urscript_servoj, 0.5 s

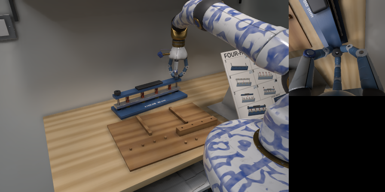R joints 0 69 -33 44 32 73 22, 686 -132 106, 0 0 -100, 70 -71 0, 22, tips 0 -20 145, 19 7 146, -13 11 144. Torso joints 569. Base. Camera -121 462 488, 80 -40 -44, -46 -89 -4
servoj([0.0069, 1.2052, -0.5776, 0.7683, 0.5643, 1.2764, 0.3753])
rq_move(215)
set_thumb([0.000, -0.020, 0.145])
set_index([0.019, 0.007, 0.146])
set_middle([-0.013, 0.011, 0.144])
set_torso([0.569])
set_base([0.000, 0.000, 0.0000])

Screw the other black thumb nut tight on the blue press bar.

servoj([0.0025, 1.2075, -0.5899, 0.7653, 0.5761, 1.2807, 0.4712])
rq_move(242)
set_thumb([0.000, 0.001, 0.134])
set_index([-0.012, -0.004, 0.126])
set_middle([0.008, -0.008, 0.128])
set_base([0.000, 0.000, 0.0001])
